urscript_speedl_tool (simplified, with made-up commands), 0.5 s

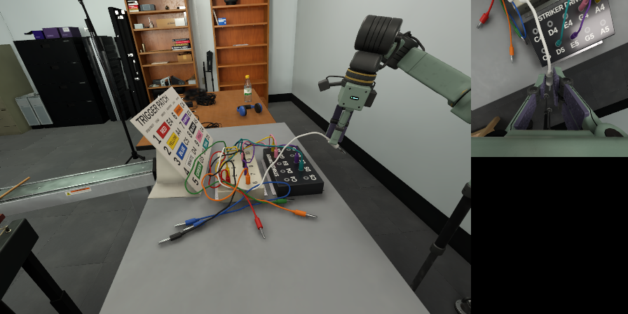R 257 263 553, -17 98 8, 35 -2 94, 13. Base. Camera 447, -3 49 87, 100 6 0

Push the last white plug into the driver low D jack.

speedl(in_tool([0.120, 0.009, -0.008, 0.20, 0.63, -0.26]), a=5)
rq_move(255)
set_base([0.000, 0.000, 0.000])
